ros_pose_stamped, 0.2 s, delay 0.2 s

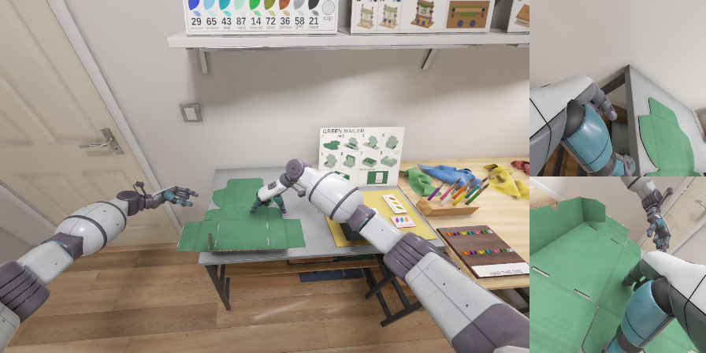R 690 -60 817, -4 4 -100, 4 100 4, 89, tips 21 -17 151, 21 130 153, 9 54 93. L 786 298 819, -14 -95 -29, -93 3 38, 47, tips 22 -12 153, 21 -104 154, 8 -54 93. Base. Camera 149 -7 1523, 74 -6 -67, -8 -100 0
right_pose: {position: {x: 0.6897, y: -0.0599, z: 0.8168}, orientation: {x: -0.022, y: -0.999, z: -0.021, w: 0.022}}
right_gripper: {position: 0.0887}
right_thumb: {thumb_x: 0.0213, thumb_y: -0.0171, thumb_z: 0.1507}
right_index: {index_x: 0.0214, index_y: 0.1298, index_z: 0.1526}
right_middle: {middle_x: 0.0085, middle_y: 0.0542, middle_z: 0.0931}
left_pose: {position: {x: 0.7856, y: 0.2978, z: 0.8188}, orientation: {x: 0.634, y: -0.491, z: 0.291, w: 0.522}}
left_gripper: {position: 0.0467}
left_thumb: {thumb_x: 0.0217, thumb_y: -0.0120, thumb_z: 0.1530}
left_index: {index_x: 0.0212, index_y: -0.1038, index_z: 0.1539}
left_middle: {middle_x: 0.0085, middle_y: -0.0544, middle_z: 0.0931}
base: {forward: 0.0000, left: 0.0000, turn_left: 0.000}

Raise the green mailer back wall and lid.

right_pose: {position: {x: 0.6954, y: -0.0086, z: 0.8149}, orientation: {x: -0.012, y: -0.999, z: -0.024, w: 0.022}}
right_gripper: {position: 0.0698}
right_thumb: {thumb_x: 0.0213, thumb_y: -0.0078, thumb_z: 0.1541}
right_index: {index_x: 0.0211, index_y: 0.1299, index_z: 0.1529}
right_middle: {middle_x: 0.0086, middle_y: 0.0541, middle_z: 0.0935}
left_pose: {position: {x: 0.7861, y: 0.2979, z: 0.8185}, orientation: {x: 0.634, y: -0.491, z: 0.291, w: 0.522}}
left_gripper: {position: 0.0469}
left_thumb: {thumb_x: 0.0215, thumb_y: -0.0115, thumb_z: 0.1530}
left_index: {index_x: 0.0213, index_y: -0.1040, index_z: 0.1537}
left_middle: {middle_x: 0.0084, middle_y: -0.0551, middle_z: 0.0932}
